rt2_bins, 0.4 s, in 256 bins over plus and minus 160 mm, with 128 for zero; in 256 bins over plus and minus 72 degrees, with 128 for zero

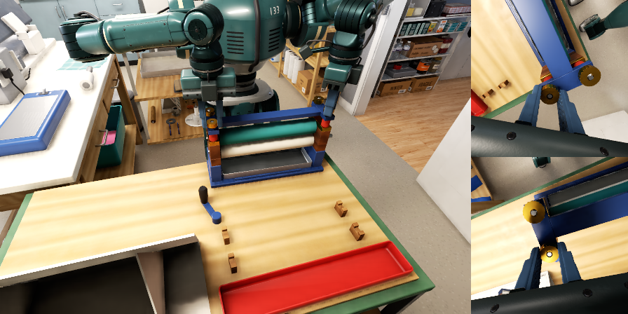R 430 -197 219, 0 0 -100, 14 99 0, 25. L 446 104 219, 0 1 -100, -73 68 0, 25. Base. Camera 934 -265 548, -73 18 -66, 25 97 -1

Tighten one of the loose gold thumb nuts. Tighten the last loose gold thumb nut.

0 128 128 128 128 128 38 227 128 128 128 128 128 41 226 128 128 128
